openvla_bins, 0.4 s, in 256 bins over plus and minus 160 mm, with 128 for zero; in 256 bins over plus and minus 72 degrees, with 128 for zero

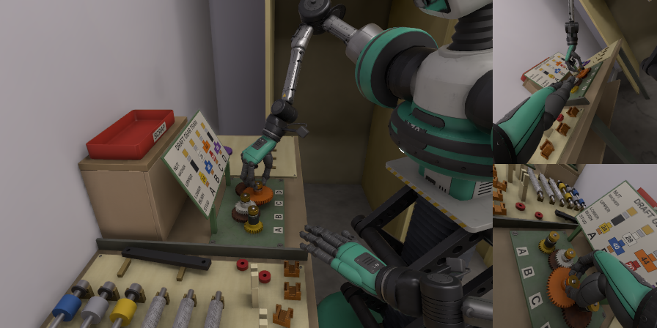R 35 56 897, 3 88 47, -84 27 -46, 18, tips 17 30 124, 24 63 124, 6 64 124, -10 42 56, -22 41 51. L 188 225 618, -21 60 77, 49 75 -45, 28, tips 55 -104 74, 26 -141 101, 5 -153 102, -18 -145 97, -40 -122 85. Base. Camera 547, -3 -88 -47

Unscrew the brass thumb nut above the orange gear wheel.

128 128 128 126 52 88 8 127 125 129 128 129 128 128 130 128 128 128 128 128 128 128 128 128 128 128 128 128 77 128 128 128 128 128 128 128 128 128 128 128 128 128 128 128 128 128 128
